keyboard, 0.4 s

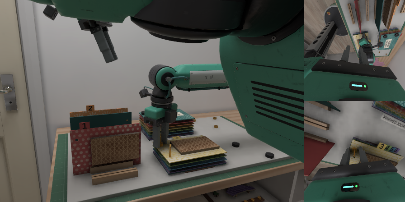R 34 306 638, 0 100 -1, 64 1 76, 28. L -102 35 551, 37 93 -2, 7 0 100, 28. Base. Camera 1211, 1 26 97, 100 -2 0

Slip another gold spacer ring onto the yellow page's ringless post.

R> d2 r45 w3
